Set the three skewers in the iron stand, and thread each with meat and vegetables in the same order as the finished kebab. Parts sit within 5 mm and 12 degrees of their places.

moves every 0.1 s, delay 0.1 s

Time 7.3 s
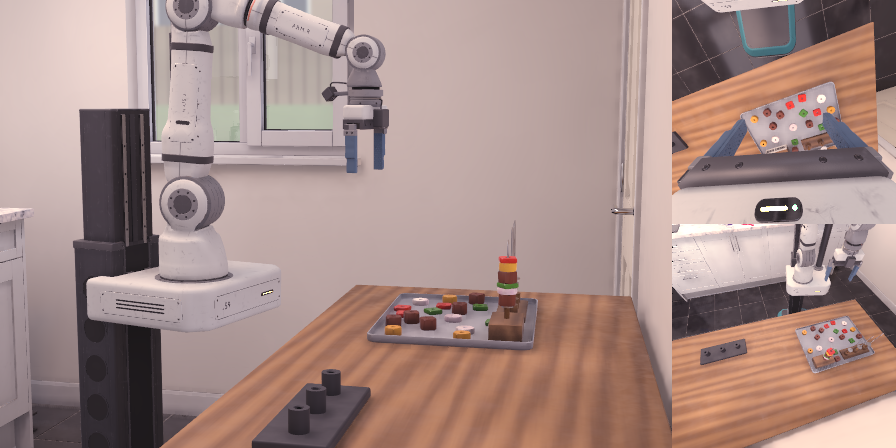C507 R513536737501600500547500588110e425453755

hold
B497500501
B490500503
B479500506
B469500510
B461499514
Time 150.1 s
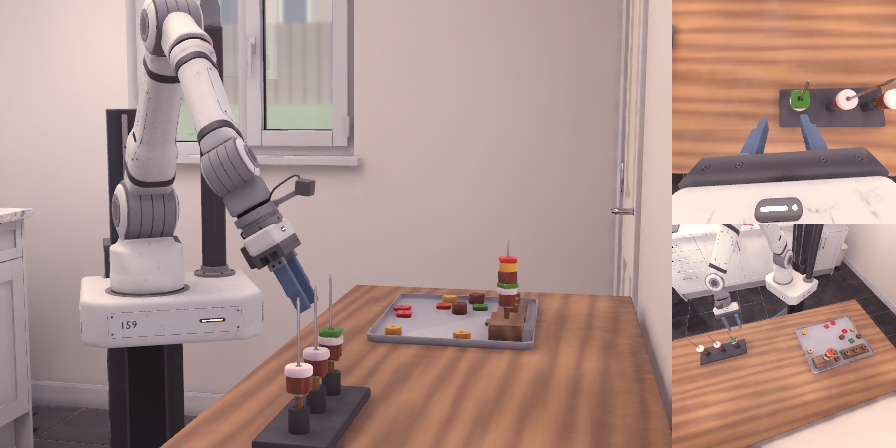C507 R491575604550586494488500401045e429467674

R530498552501484500500
R530498551501484500500
R530499551500484500500
R530499551500484500500
R530500551501484500500
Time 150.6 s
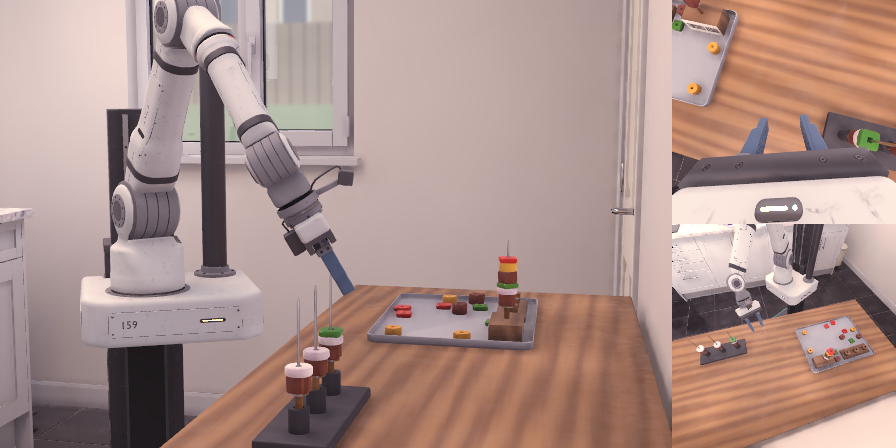C507 R506574631549587508517499401045e434465683

R530501550501484500500
R529502550500484500500
R529503551500484500500
R529505551501484500500
R530507550501484500500
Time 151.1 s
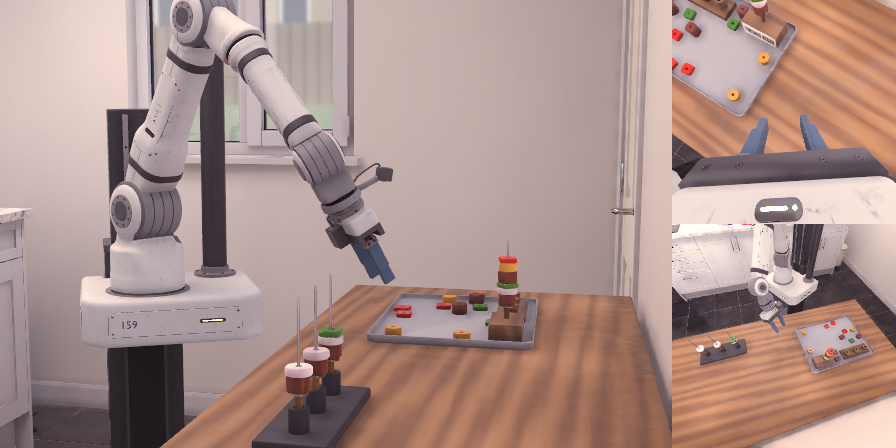C507 R521575657545587521544500410045e442465690

R530508549500484500500
R529507550500484499500
R528508550501485499500
R528509549501485500500
R529510549500484500500
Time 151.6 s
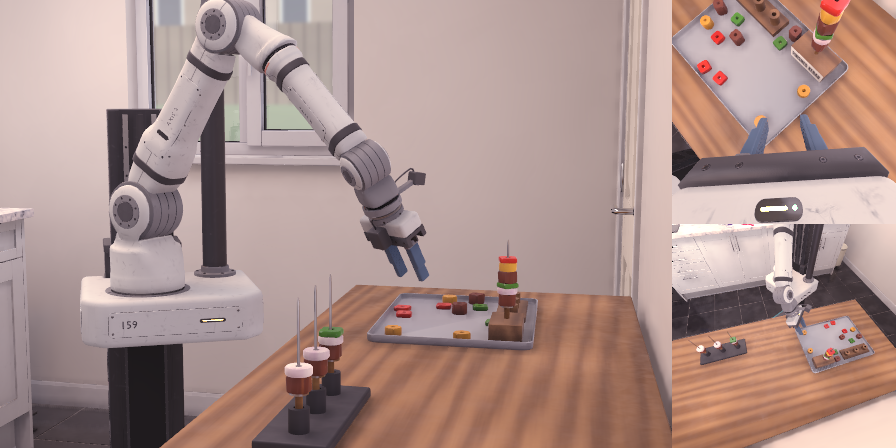C507 R536579683537587533567500426045e454469696

R529510549500484500500
R528511549501485499500
R528511549501485499500
R528512549500485500500
R529512548500484500500
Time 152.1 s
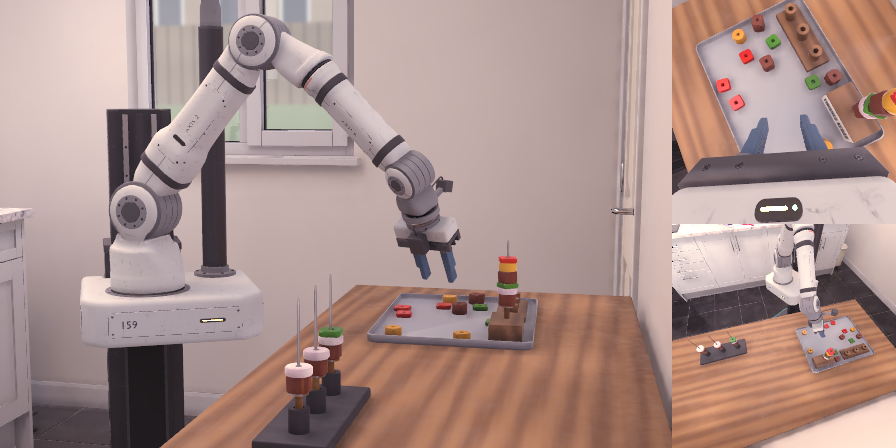C507 R551585708526587542585500447045e468477703

R528512548501484500500
R528512547501485500500
R528513548500485499500
R527513547500485499500
R524512543500486500500
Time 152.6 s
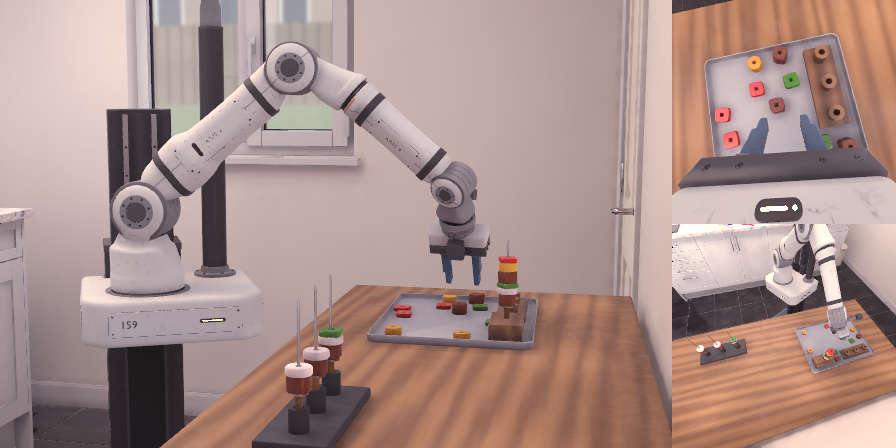C507 R565592733513587548596500473045e483491713

R521511536501489500500
R516508527501492500500
R510505517500494499500
R505502508500497499500
hold
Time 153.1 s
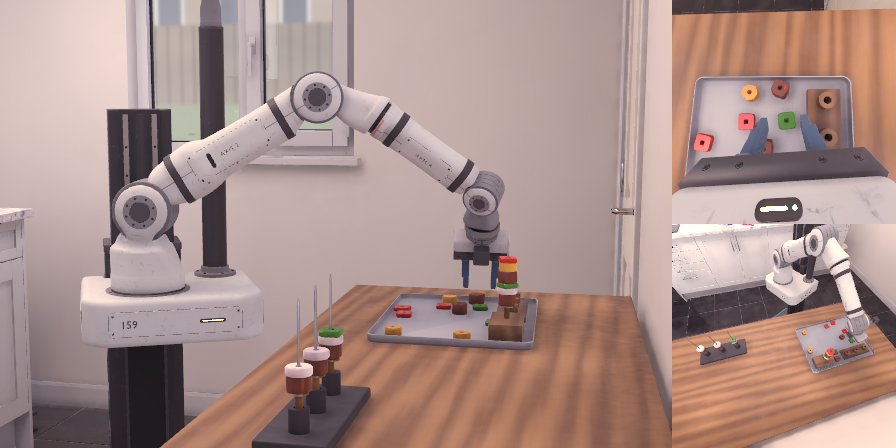C507 R574596748505587549599500489045e490500719

hold
R500499500
hold
hold
hold
R500508501500499500497
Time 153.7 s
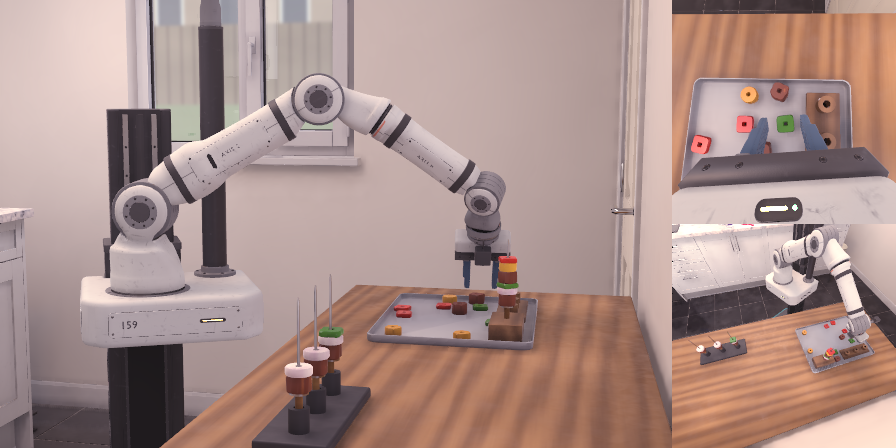C507 R574596748506587550599500489045e490500719

R501516503500499500496
R501522503
R501522502500499500500
R500518500500499500497
R500513500
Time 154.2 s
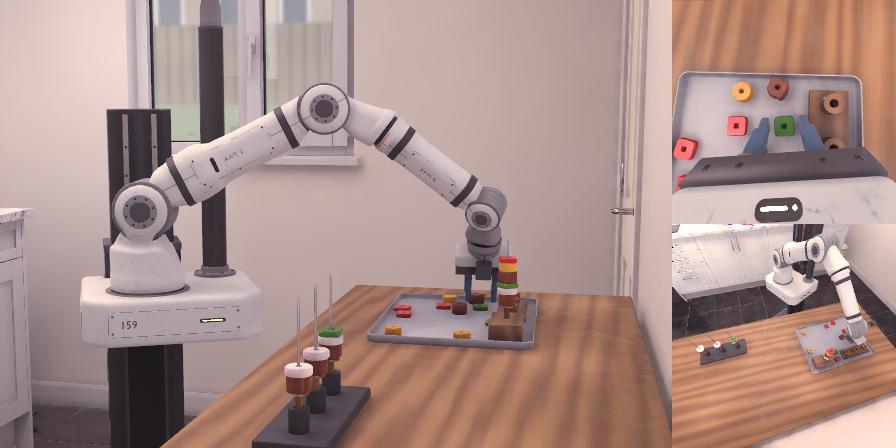C507 R574605749504587550600500491038e493506719

R500505500500500500497
hold
R500500500500500500497
hold
R500500500500500500497
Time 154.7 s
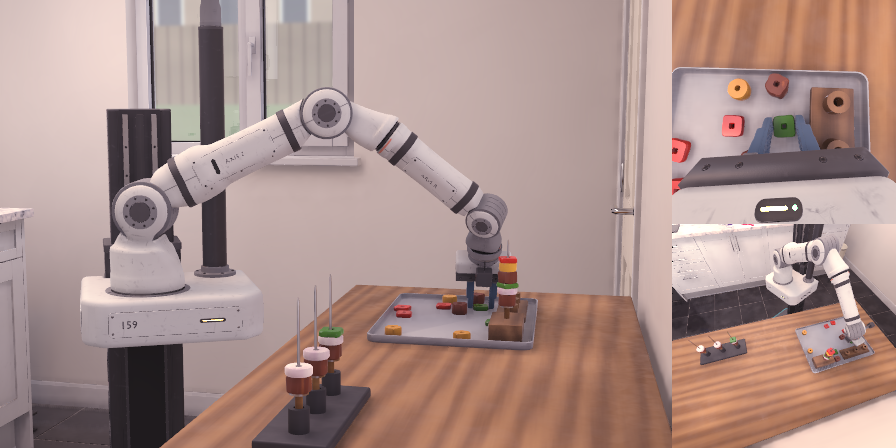C507 R574607749504587550600500491032e494507719

hold
hold
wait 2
R500492500
R499483499
R497470496500502500500
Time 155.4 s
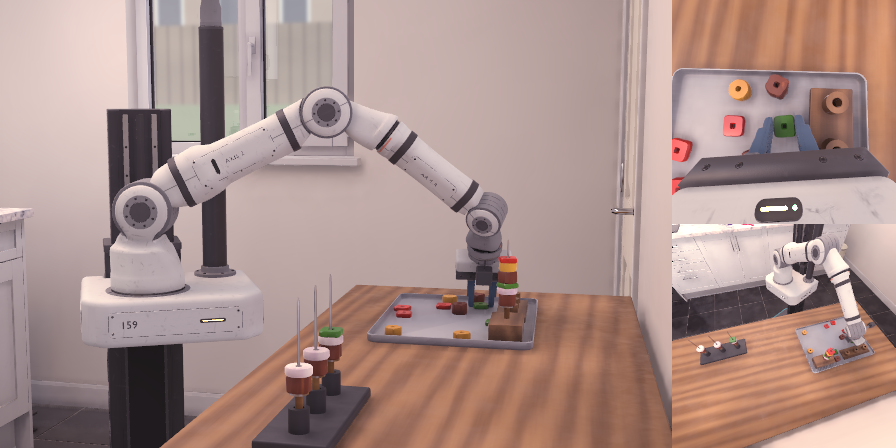C507 R574604749504587550600500491030e493505719

R495463490500503500500
R489462477500506500500
R482467464500510500500
R477474455500513500500
R476479453500513500500
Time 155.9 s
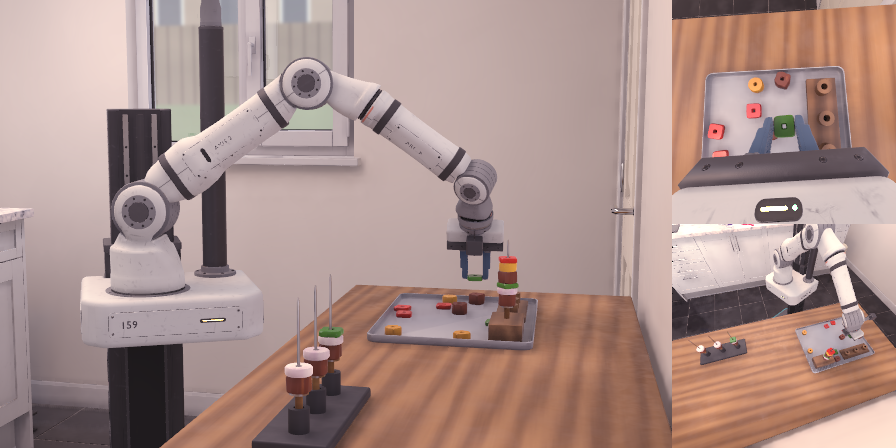C507 R568587736512587549597500477030e482489713

R476483452500513500500
R475483451500513500500
R475482451500514501500
R475482452500513501500
R476482452499513500500
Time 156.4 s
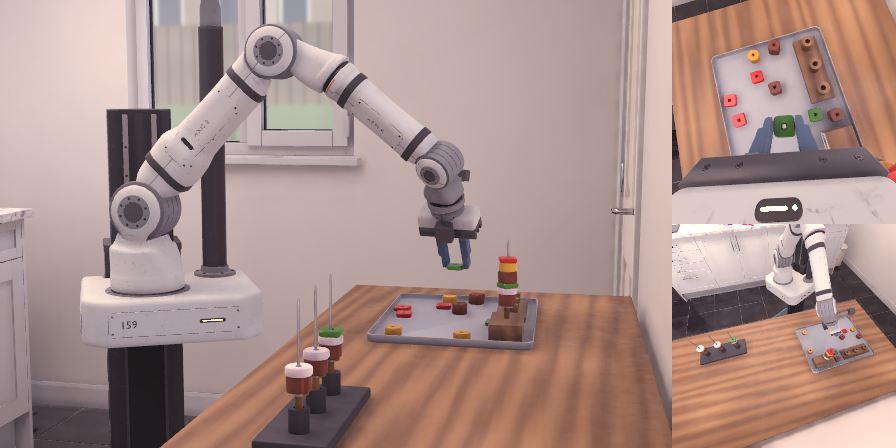C507 R555578711523586545589500455030e467477703

R475482451499514500500
R475482451500514500500
R475483451500513501500
R475483451500513501500
R475482451499514500500
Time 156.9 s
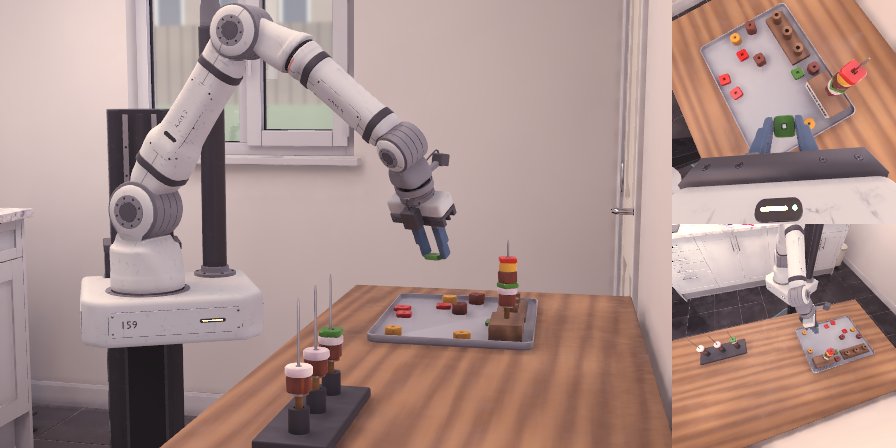C507 R542569685533586538576500435030e453469696

R475483451499514500500
R475484451500514501500
R475485450500513501500
R475485449500514500500
R474485450499514500500
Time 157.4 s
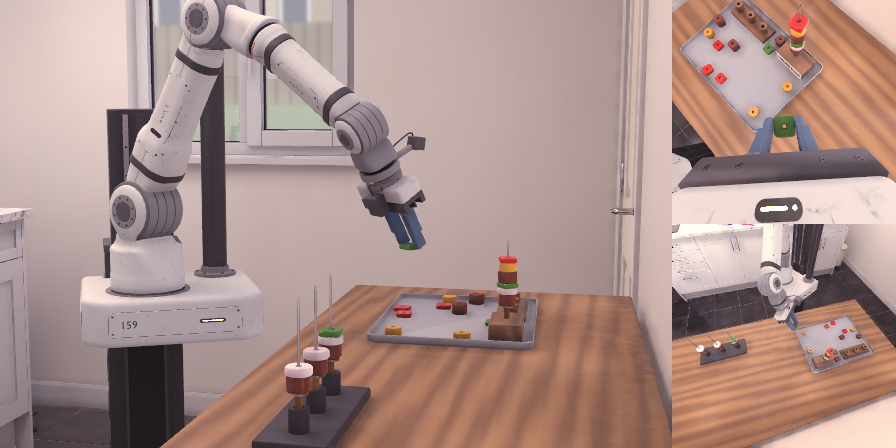C507 R529561659541586529557500418030e441465691

R474487450499514500500
R474488449500514500500
R474489449500514500500
R473491448500514501500
R474492449499514501500
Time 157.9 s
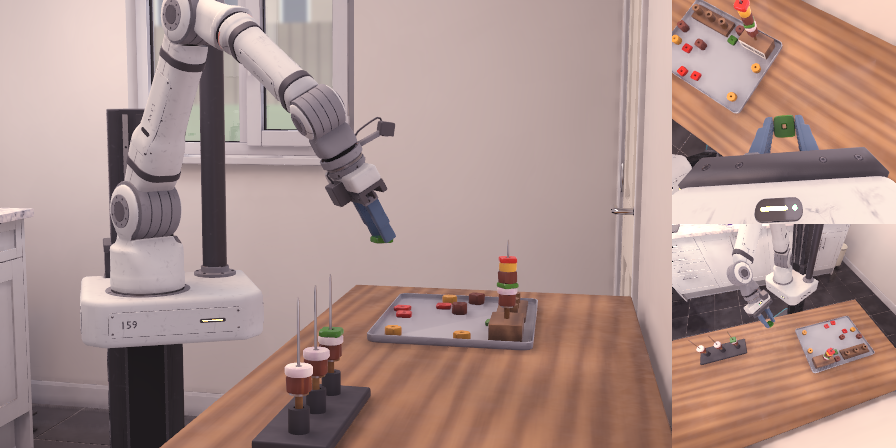C507 R516555633547587518535500406030e434464685

R474493448500514500500
R473494448499514500500
R472496448499515500500
R473497448500515500500
R473498448500515500500
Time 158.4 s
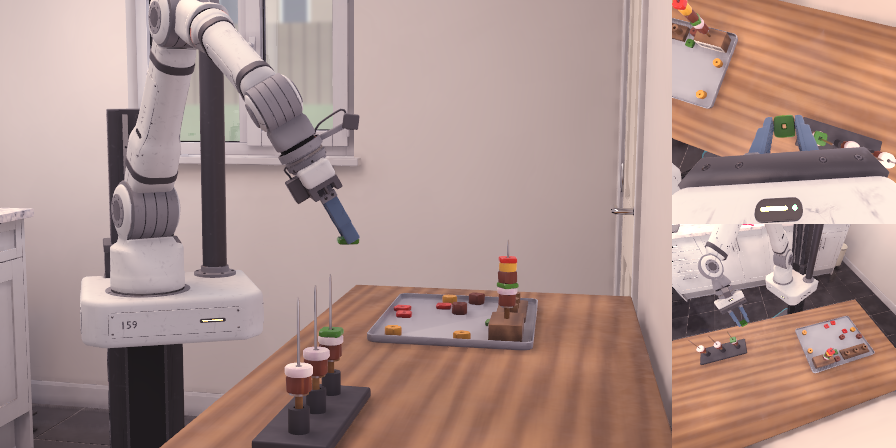C507 R502552606550587505510500401030e429466677

R473501448500514500500
R473503448499514500500
R474505449499514501500
R476506453499513501500
R479506460500511500500
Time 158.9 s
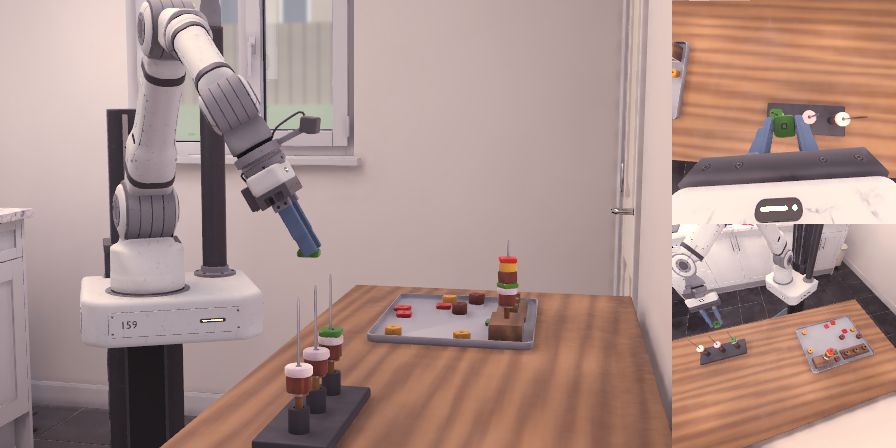C507 R488553580549587493486500401030e427472665

R484505471500508500500
R490504481499505500500
R496501491499503500500
hold
R500500500
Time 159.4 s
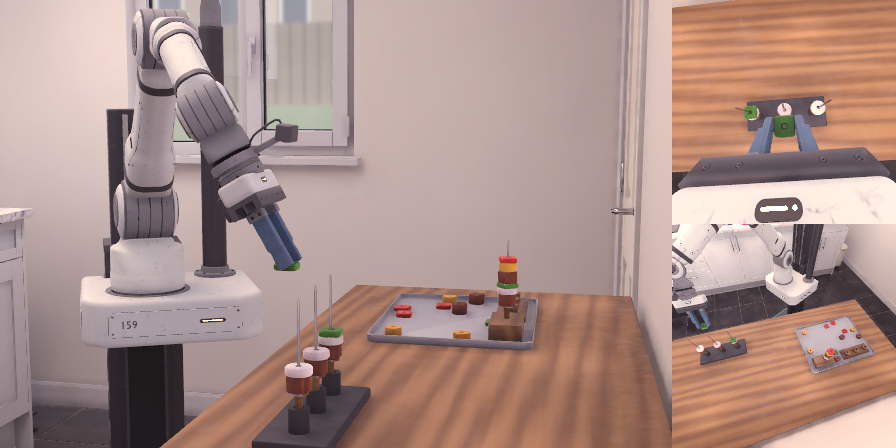C507 R484555571549587488477500403030e426476660

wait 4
R505499500
R511499498
R518500497
R522501496
R519505497
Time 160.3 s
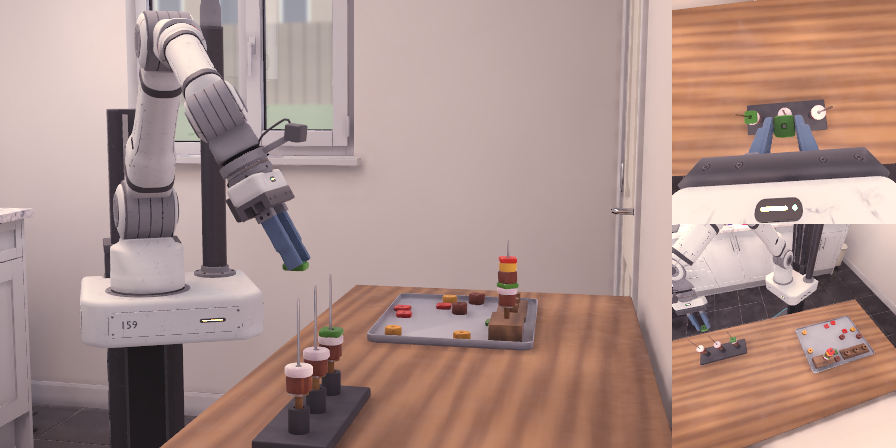C507 R489555570548587489477500403030e429478658

R513509498
R506511499
R501512500
R500514501
R500518500
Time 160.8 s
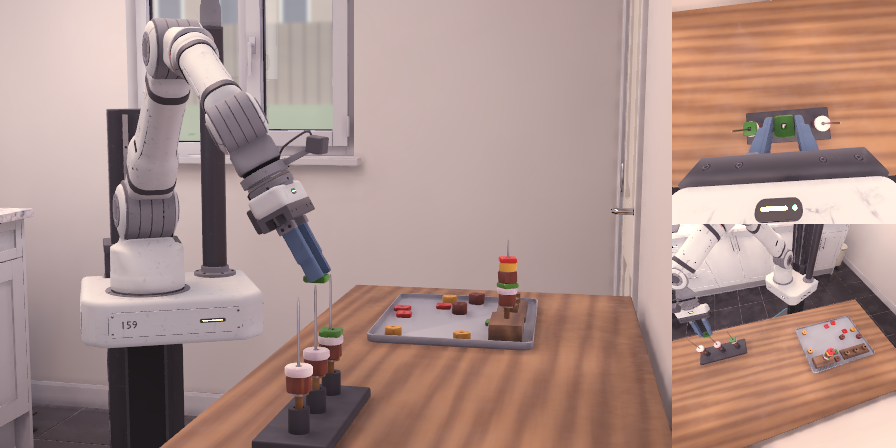C507 R494560569548587489477500403030e431480656

R500527500
R499536501
R499539501
R499536500
R500526500
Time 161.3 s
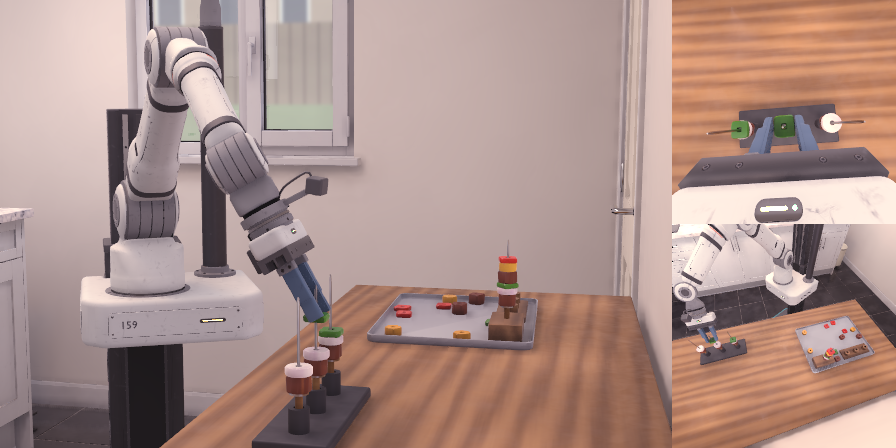C507 R494576569549587489477500403030e433485652

R500516500
R500507501
hold
hold
hold
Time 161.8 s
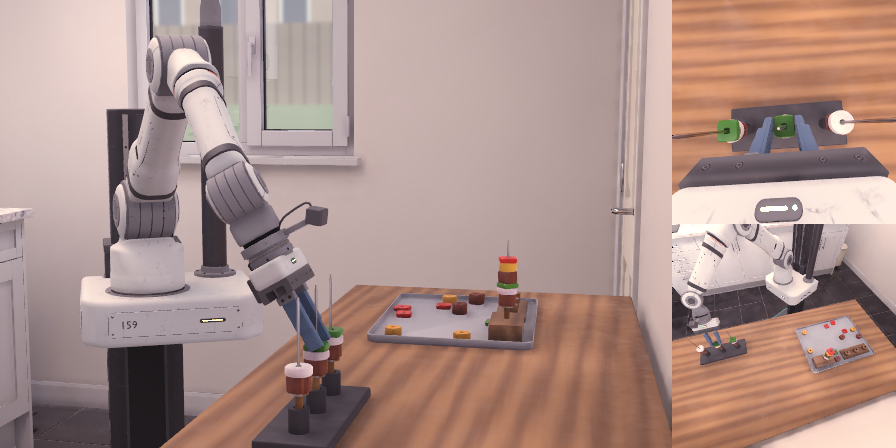C507 R494582569549587488477500403030e433487650

R500499500500500500513
hold
hold
hold
R496498501
R490495502
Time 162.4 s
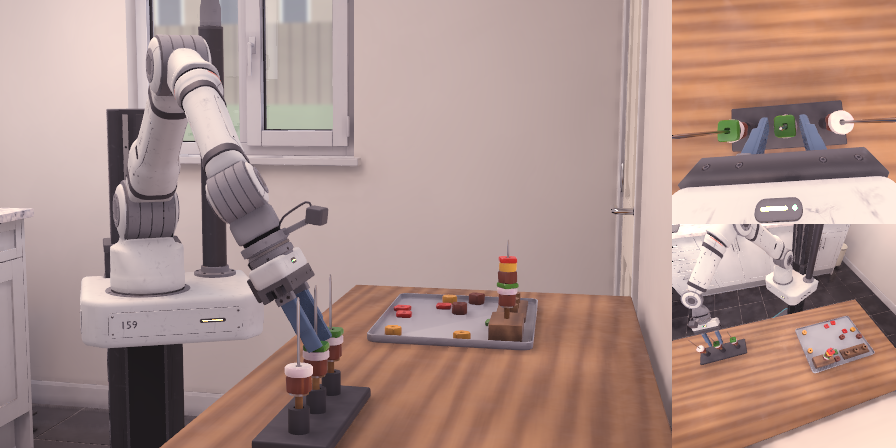C507 R494582569549587488477500403043e433487651

R481489505
R472484510
R473481521500497500500
R482482537500492500500
R497485549500488500500
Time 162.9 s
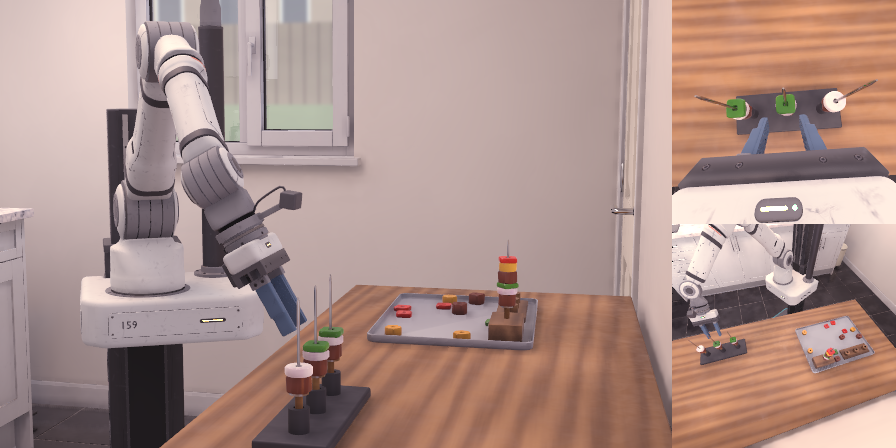C507 R483576576549587489480500402043e426477658

R508488554500487500500
R515491555501486500500
R518494555501486500500
R521498555501486501500
R523501554500486501500
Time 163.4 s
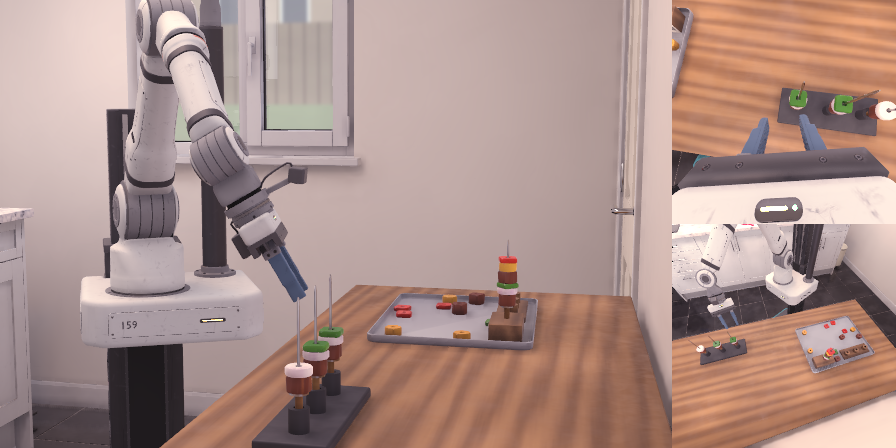C507 R488571603550586501503500400043e427468673

R525504553500485500500
R526505552501485499500
R526506551501486500500
R526507551501486500500
R527508551500486500500
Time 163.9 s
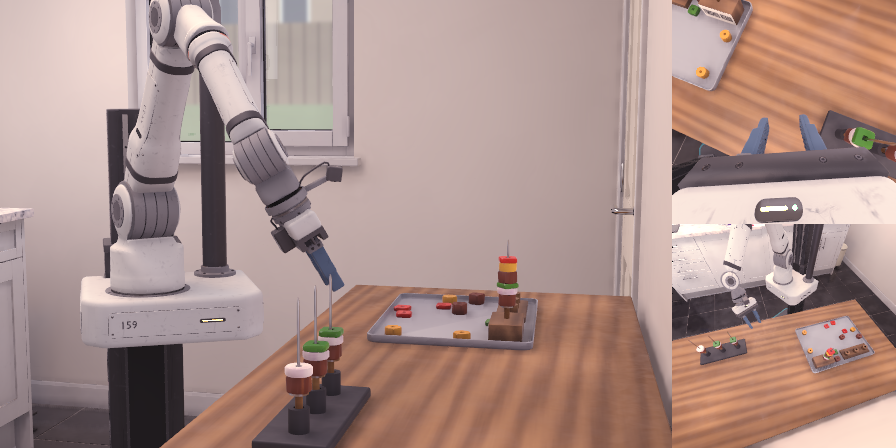C507 R501573630548587514528500404043e432465682

R527508550500486500500
R527508550501486500500
R527508549501486500500
R528509549500486500500
R528510549500486499500
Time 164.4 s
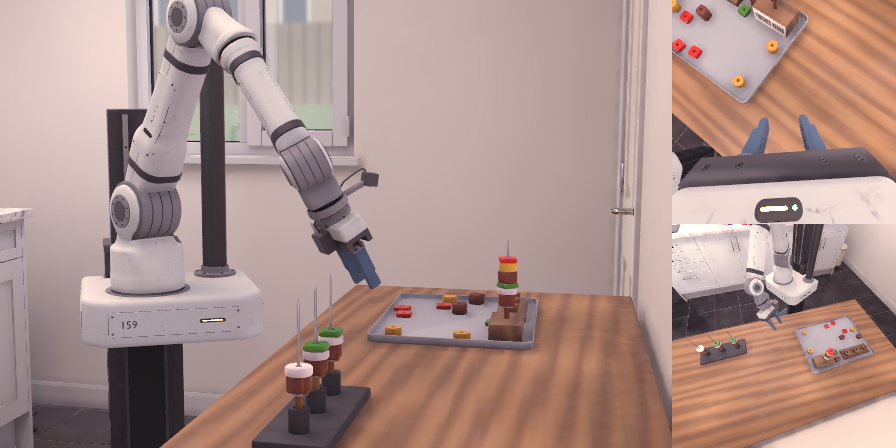C507 R515578656542587525551500414043e440465688

R527510549501487499500
R527509549501487500500
R528509549500486500500
R528510549500486500500
R528510548501486499500
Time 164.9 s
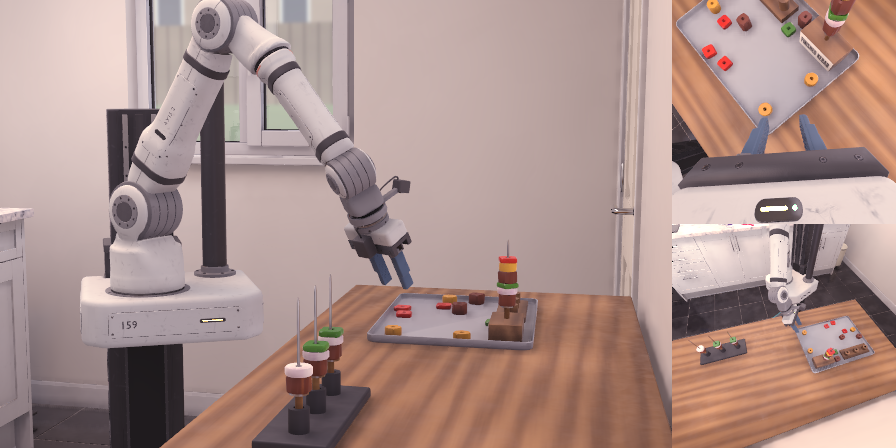C507 R529583681535587535570500429043e452469694

R528510548501486500500
R528510548500487500500
R528510548500487500500
R528510547500487499500
R528511547501487499500
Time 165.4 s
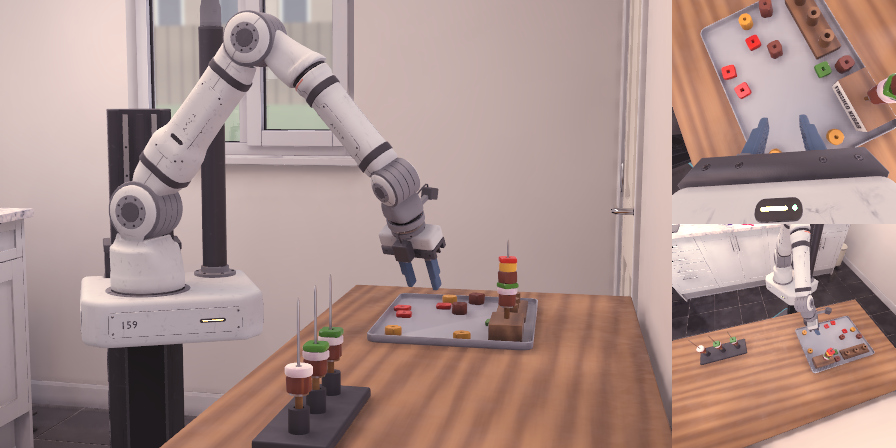C507 R543588706525587542585500448043e465475702

R528511547501486500500
R528511547500486500500
R526510544500488500500
R523509539500489499500
R518507531501491499500
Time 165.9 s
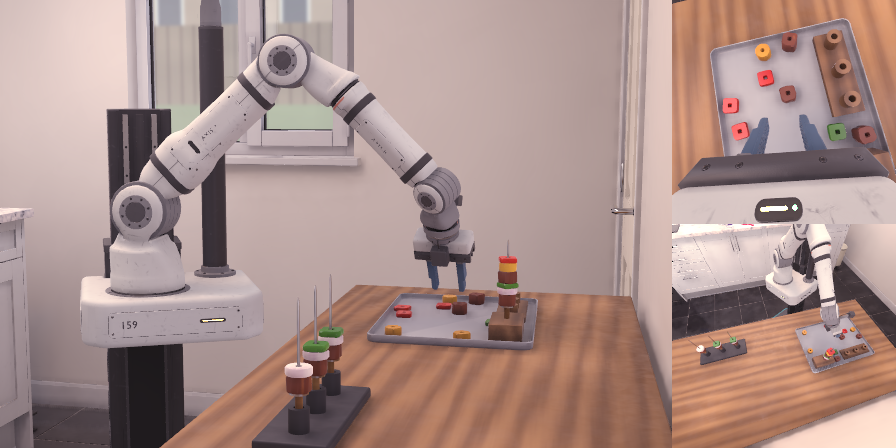C507 R557594730515587547595501469043e478486711

R513505522501494499500
R508503513500497500500
R503501505500499500500
hold
hold
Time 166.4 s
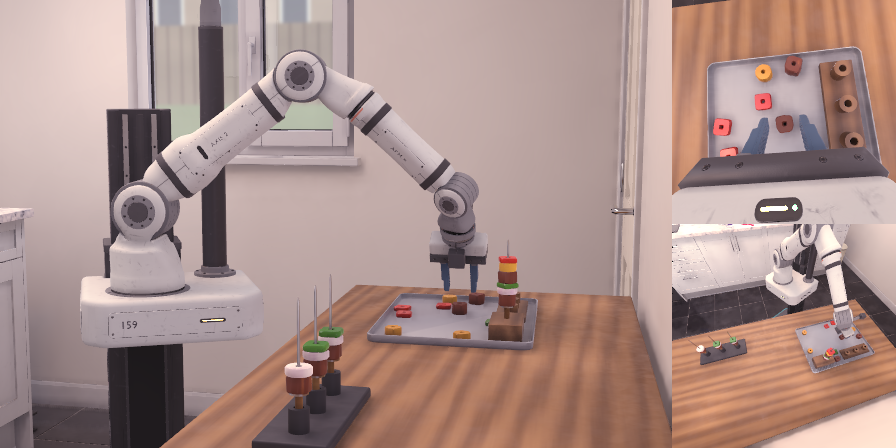C507 R562596738511587548597500477043e482490714

hold
hold
R500505500500497500497
R500511501500494500500
R500519502500494500500
R500523502500495500497
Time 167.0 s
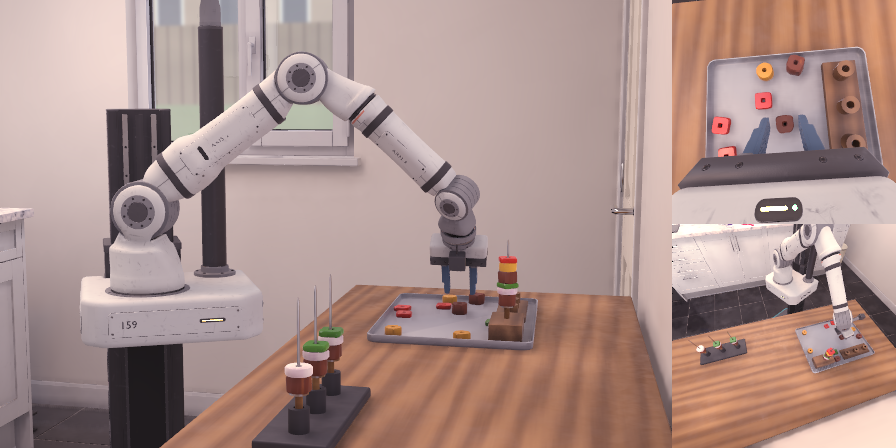C507 R562599738509587549598500482040e484493714

R500520501500497500500
R500514500500499500497
R500506500
R499502500500500500497
hold
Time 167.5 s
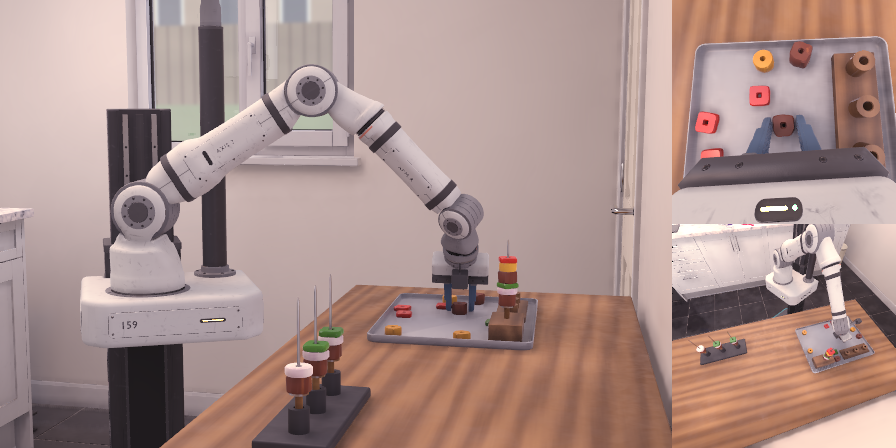C507 R562606739507587549599500485031e487496714

R500500500500500500497
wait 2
R500500500500500500497
hold
R500500500500500500496
R500500500500500500509
R500500500500500500509
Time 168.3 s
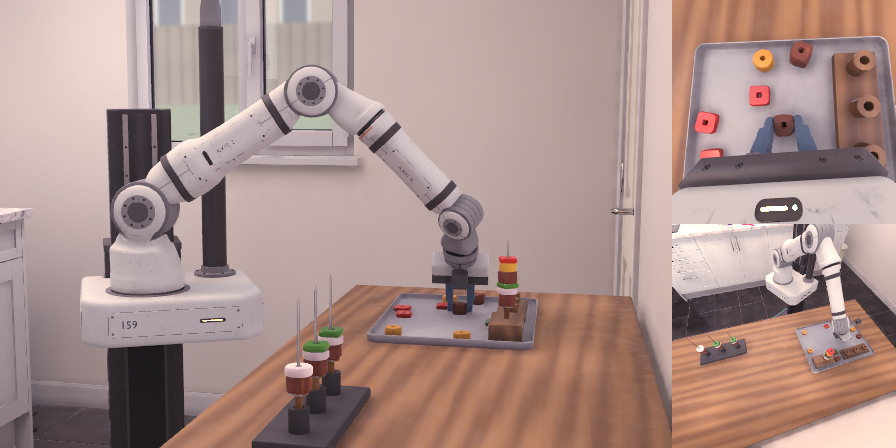C507 R562606739507587549599500485028e487497714

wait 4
R500492500
R500482499
R498470496500501500500
R495463490500503500500
R489461478500508500500
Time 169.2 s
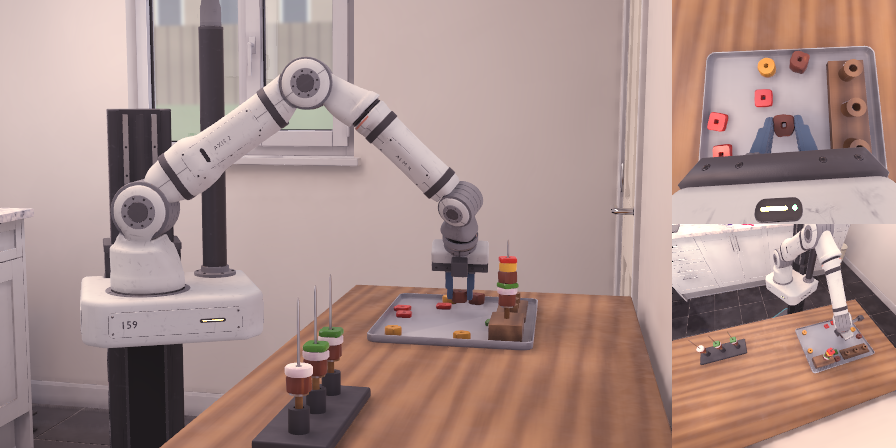C507 R562596737508587549599500483028e483490713

R483465466500512500500
R478472457500514500500
R477477453500515500500
R476479452500516500500
R476480452500516501500
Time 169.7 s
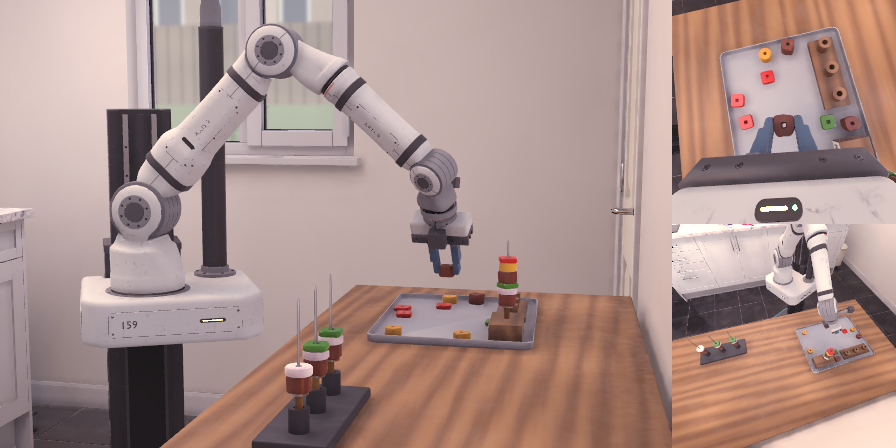C507 R551582716521586546591500460028e467476705

R476480452500516501500
R476480452499516500500
R476481451499516500500
R476482451500516500500
R476484450500516501500
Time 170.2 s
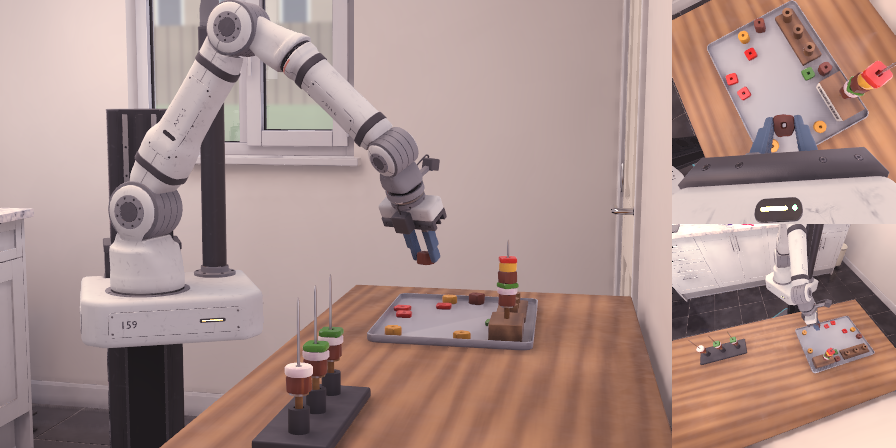C507 R539572691533586538576500435028e451467699

R475485450500516501500
R474486449499516500500
R475487449499517500500
R475488449499517500500
R474489449500516501500
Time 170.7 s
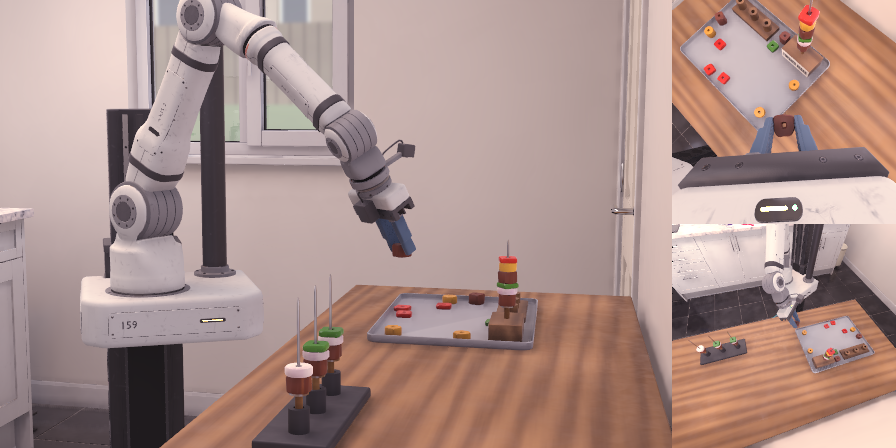C507 R526565664542586527554500416028e439463694

R474490449500516500500
R474490448500517500500
R474491448499517500500
R474492448499516501500
R474493448500516501500
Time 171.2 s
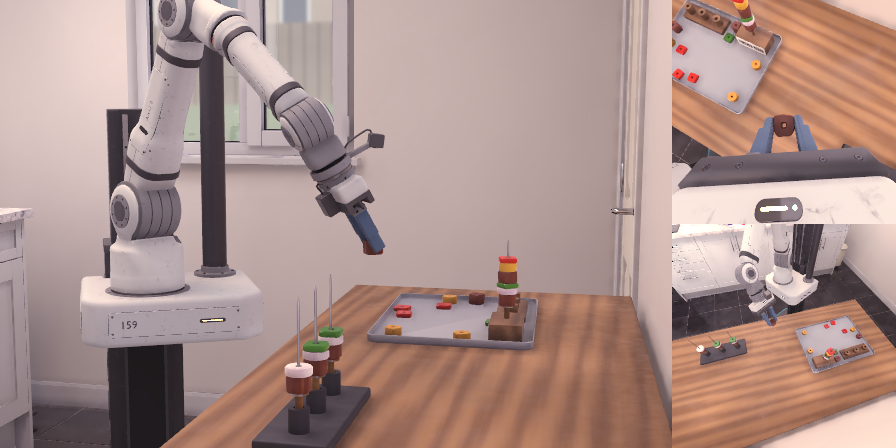C507 R512560638548587514527500404028e431462689

R474493448500517500500
R474493447499517500500
R473494447499517500500
R473495447500516500500
R474495449500516500500
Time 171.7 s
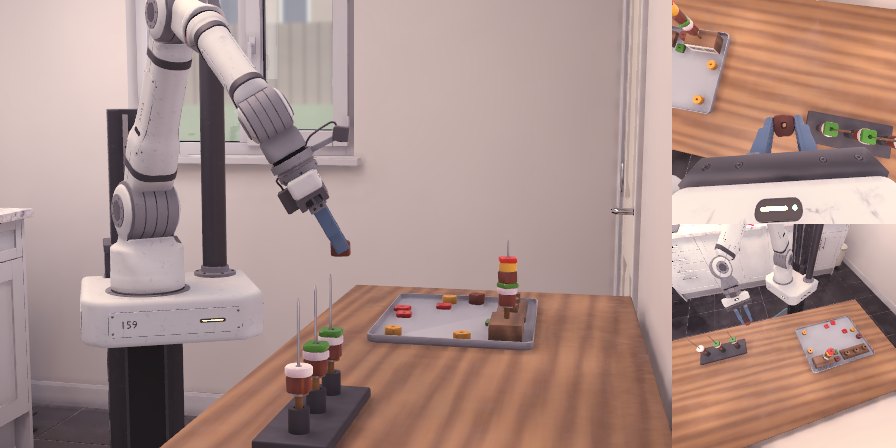C507 R499556610550586499498500400028e427464681

R476495453500515501500
R480496460499513501500
R485498470499510500500
R490498480499506500500
R495499491500503500500
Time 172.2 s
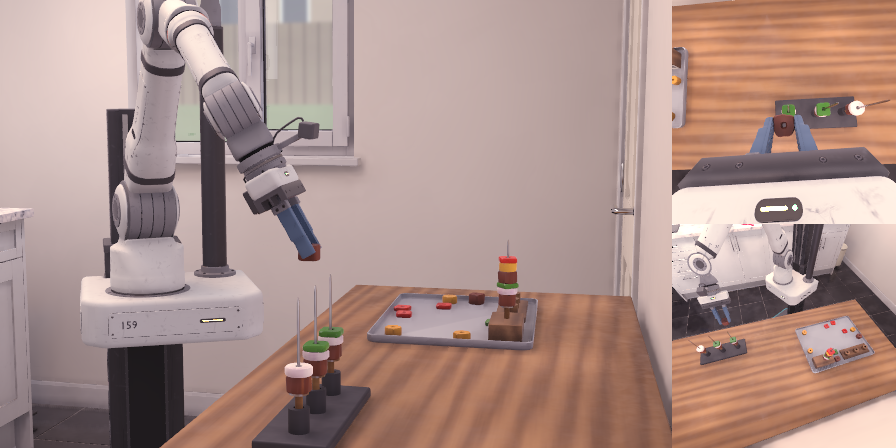C507 R489555592549587489478500402028e425466675

R498499497
R500500500
hold
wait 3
R505500500
R511500499
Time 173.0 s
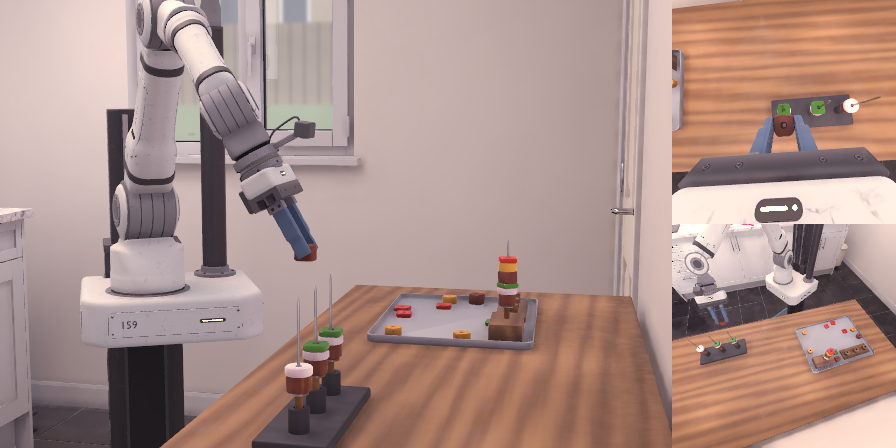C507 R489555591549587489477500403028e426467674

R518500497
R521501497499500500500
R517505498
R511509499
R505511499
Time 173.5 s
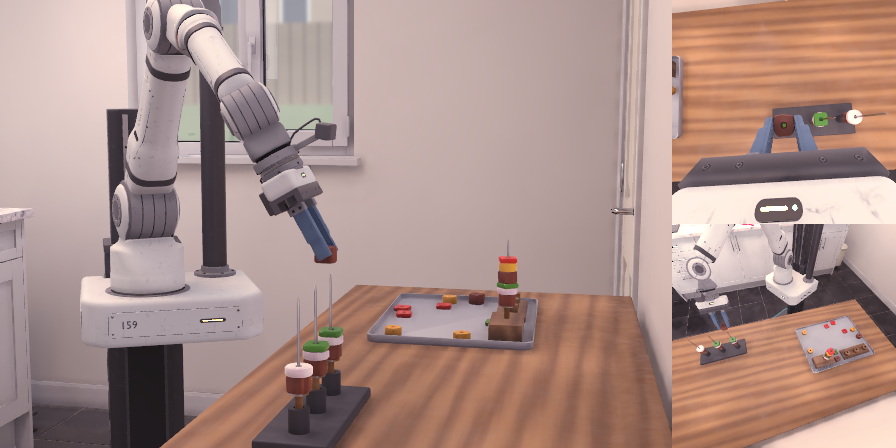C507 R497556590548587488477500403028e430469672

R501512499
R500514500
R499517500
R500525500
R500532500
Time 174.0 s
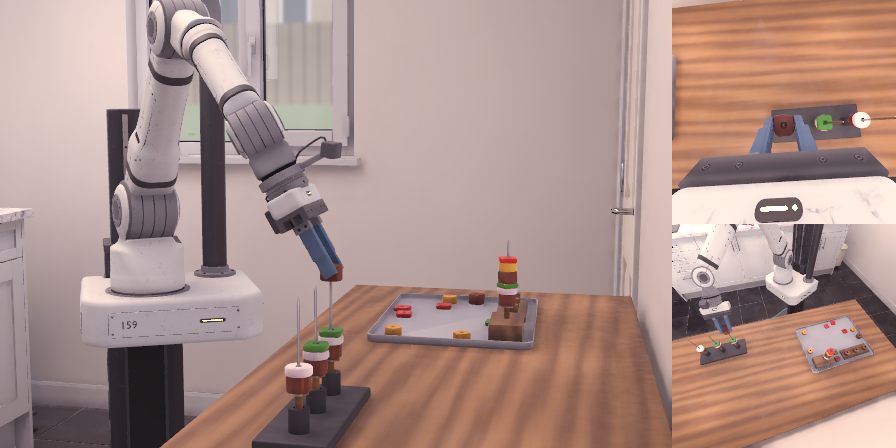C507 R498564590549587488477500403028e431471669

R500535501
R499532501
R499524501
R500514500
R500506500
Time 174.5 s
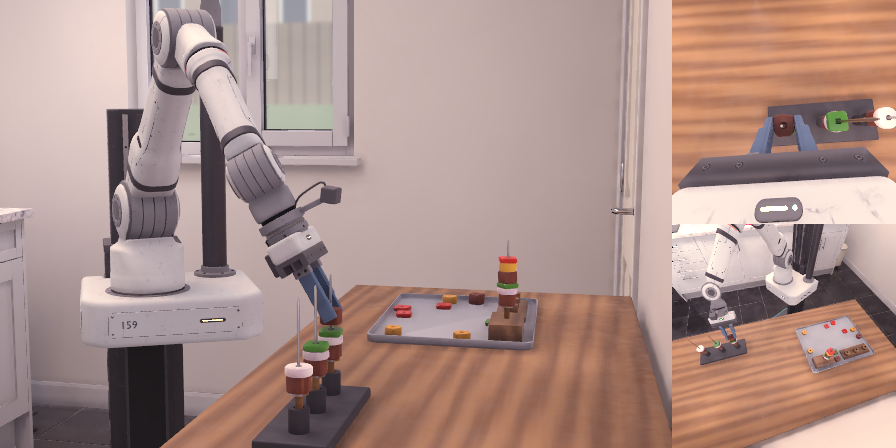C507 R498579590549587488477500403028e434476663

hold
hold
hold
R500501500500500500515
hold
hold
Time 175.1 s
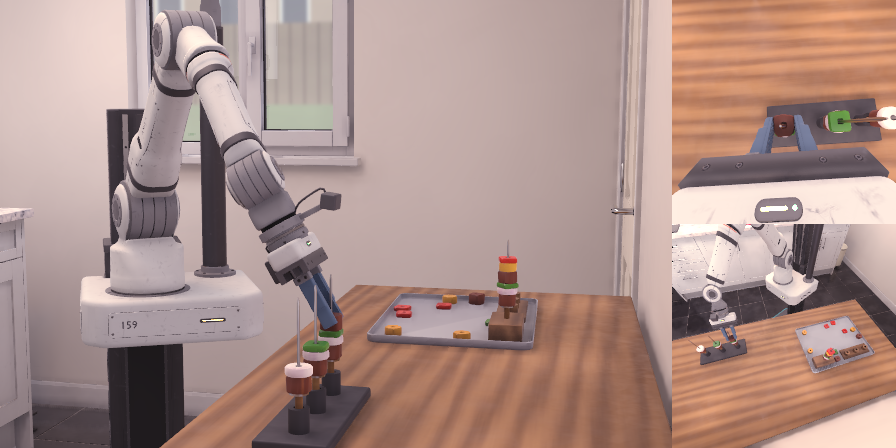C507 R498580590549586488477500403033e434476663

hold
hold
hold
R496497501
R489494503
R480489507
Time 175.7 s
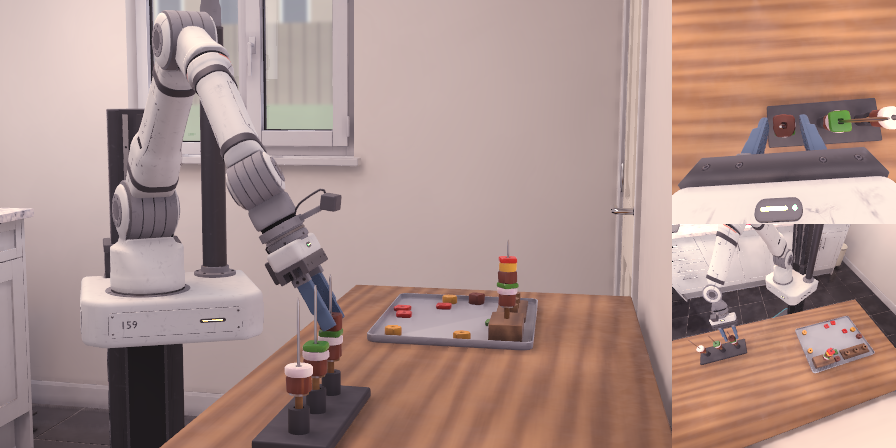C507 R497580590549587488477500403043e433475664

R471484511
R476483522501497500500
R493486538501493500500
R512492549500491500500
R524496553500490501500
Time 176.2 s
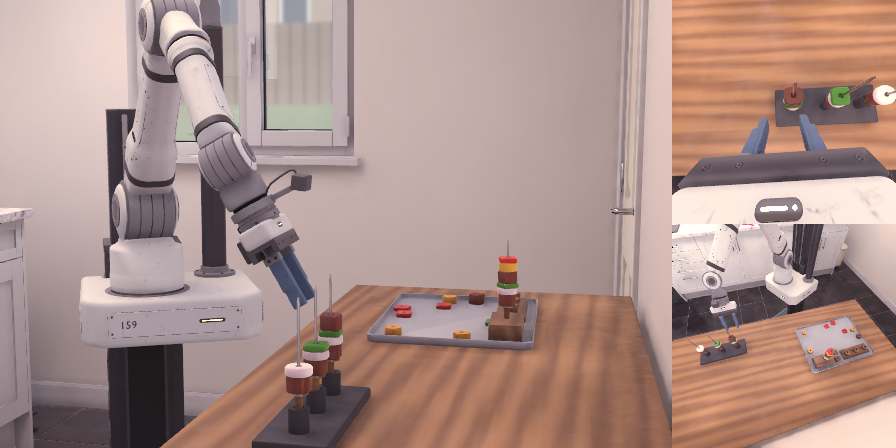C507 R489573602550586491483500401043e427467675

R527499552500490500500
R528500552500489500500
R528499553501489500500
R528498552501489500500
R528500551500490500500
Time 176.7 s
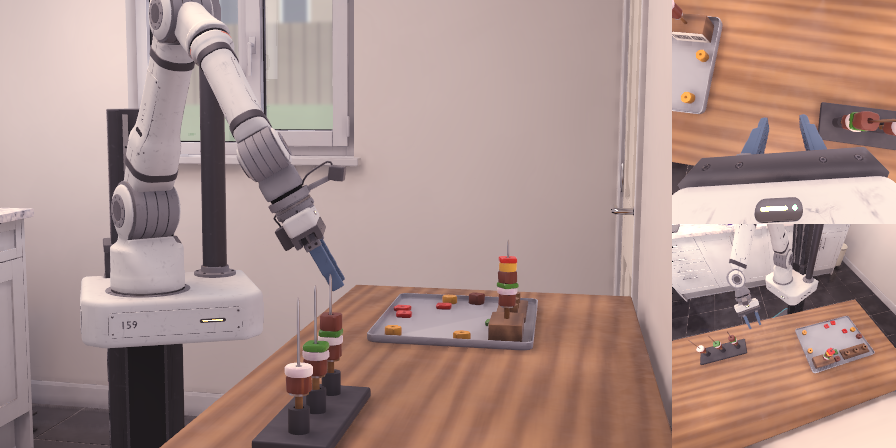C507 R503572629550587500501500400043e431462686

R529501551500490500500
R529502552501490500500
R528503552501489500500
R527504552500489500500
R527505552500489499500
